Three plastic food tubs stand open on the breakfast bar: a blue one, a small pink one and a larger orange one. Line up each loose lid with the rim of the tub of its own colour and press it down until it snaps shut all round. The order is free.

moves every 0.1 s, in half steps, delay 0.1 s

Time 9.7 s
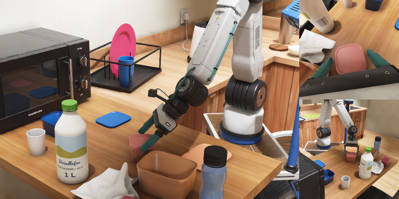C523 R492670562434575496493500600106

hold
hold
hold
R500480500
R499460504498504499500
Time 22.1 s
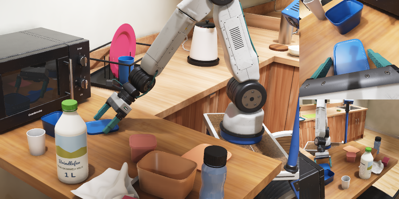C523 R452683617434570473462500593110

hold
hold
R500498500500500500495
hold
R500500500500500500495
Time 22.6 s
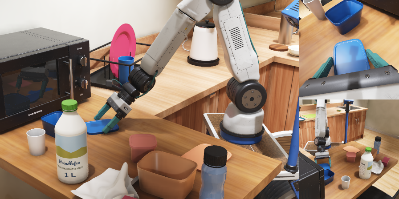C523 R452683617434570473462500593102

hold
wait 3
R500482500
R500466500
R501460498498500499500
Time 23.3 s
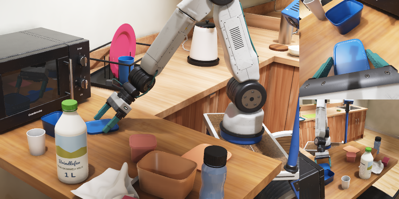C523 R452682617434570473462500593102

R499460497
R499450497
R496440492500504500500
R490426484501516504500
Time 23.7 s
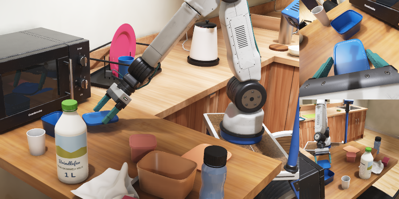C523 R452672616434570472462501593102

R484416478500526508500
R481426473498530508500
R477442468496532507500
R474454463494538505500
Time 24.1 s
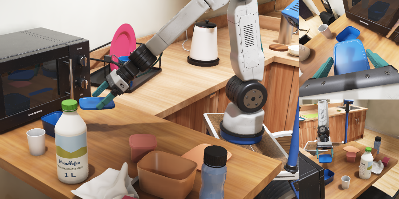C523 R449656612428567484478500598102

R473464460493544502500
R475482459495548496500
R477496459495548494500
R479512460495546494500
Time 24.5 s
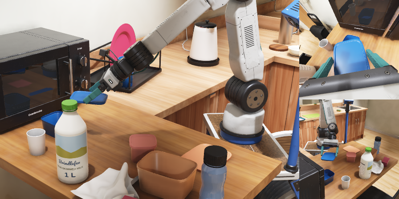C523 R443648603425566505510504599102

R480520462495546494500
R480528464498546493500
R484534466500544492500
R489530474500534494500
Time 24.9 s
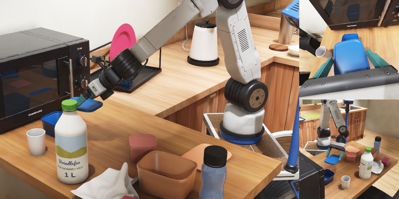C523 R439652595435570528545506589102

R493522483499522496500
R496512492501512498500
R499506497
R500498500500502500500
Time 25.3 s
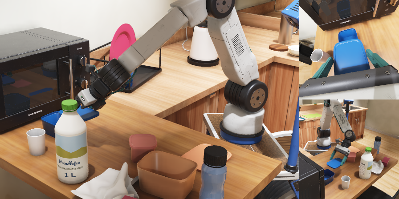C523 R437657591444572540561503579102

R500500500
hold
R500500500
hold
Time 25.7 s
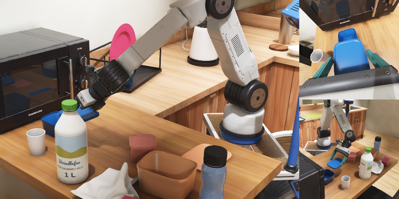C523 R437657590444572541562503578102

hold
R486502512498500499500
R468506528496500499500
R451510543494500500500
R440512552494498500500
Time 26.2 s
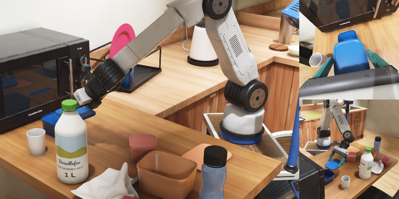C523 R432658594445573539562505578102

R433514559492498500500
R437514556492500500500
R454518540
R474522523498500499500
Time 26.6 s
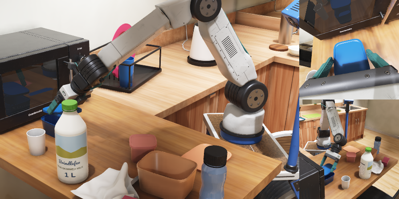C523 R419661607445576535562509578102

R488522511
R496520505
R500518500
R501514498
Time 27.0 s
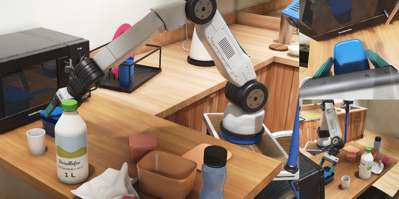C523 R416666609445576535562509578102

R502508494
R503502490
R502500486
R502500486
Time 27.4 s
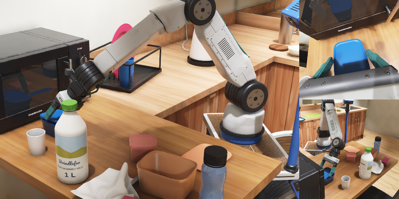C523 R417668607445576535562509578102

R501504490506500502500
R501508496514500502500
R501510498518500502500
R500510500516500503500
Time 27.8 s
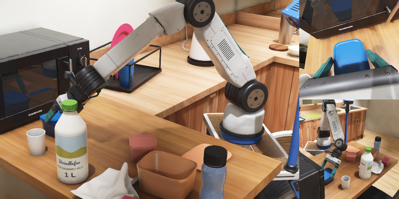C523 R417669605445573540562504579102

R500510500
R501512498
R500518500500500500500
R500522500
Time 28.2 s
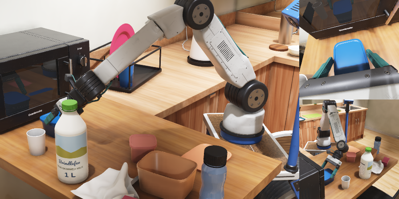C523 R417670605443570544562500579102

hold
R500522500497500495510
R500516500
R500510500
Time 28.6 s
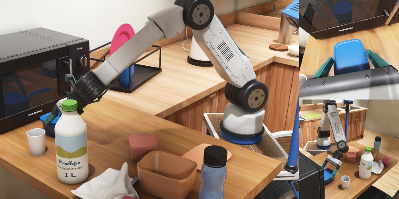C523 R417670605443569545562500579102

hold
R499504502
hold
R500498500
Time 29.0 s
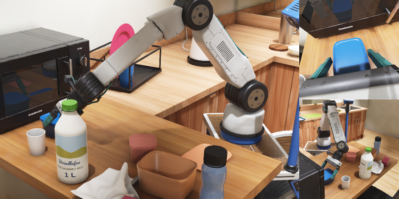C523 R417671605444570544562500579110

hold
hold
R500486500
R500474500
R502468501
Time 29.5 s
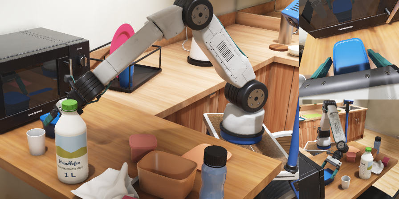C523 R417670605444571544562500579110

R500472500500500500460
R498482499499500502460
R497496501500500500460
hold
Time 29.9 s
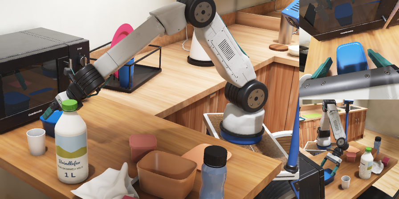C523 R417664605444570544562500579110

R499500502500500500460
R500500500500500500460
R500500500500500500460
R500500500500500500460
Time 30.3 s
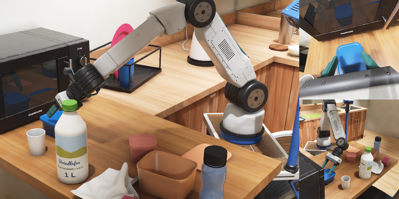C523 R416664606444571544562500579070

R500500500500500500474
hold
hold
hold
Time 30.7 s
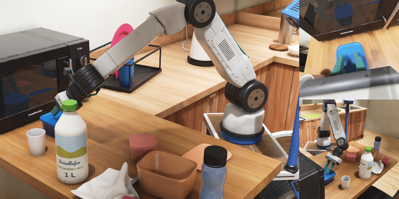C523 R416664606444571544562500579030

hold
hold
hold
R502510501
R502520501
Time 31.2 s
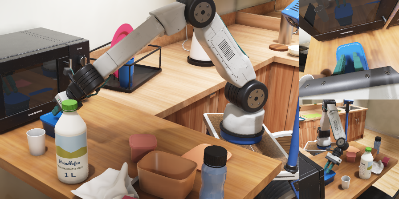C523 R416665606444571544562500579024

R502520501
R500516500
R500516500
R500522500
